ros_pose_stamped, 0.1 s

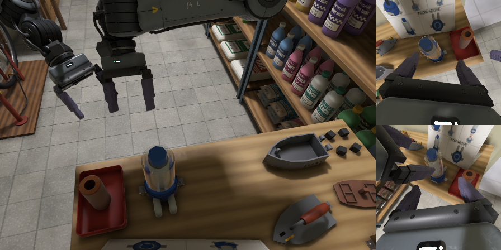R 220 -204 259, 66 47 -58, 58 -81 0, 94. L 268 -117 280, 63 -1 -77, -39 -87 -31, 94. Base. Camera 670 -84 710, -58 17 -79, 23 97 4
right_pose: {position: {x: 0.2198, y: -0.2041, z: 0.2590}, orientation: {x: -0.848, y: -0.271, z: -0.435, w: 0.140}}
right_gripper: {position: 0.0939}
left_pose: {position: {x: 0.2677, y: -0.1168, z: 0.2801}, orientation: {x: -0.911, y: 0.241, z: -0.325, w: 0.082}}
left_gripper: {position: 0.0939}
base: {forward: 0.0000, left: 0.0000, turn_left: 0.000}

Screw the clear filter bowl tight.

right_pose: {position: {x: 0.2198, y: -0.2041, z: 0.2591}, orientation: {x: -0.848, y: -0.271, z: -0.435, w: 0.139}}
left_pose: {position: {x: 0.2654, y: -0.1170, z: 0.2810}, orientation: {x: -0.911, y: 0.232, z: -0.330, w: 0.083}}
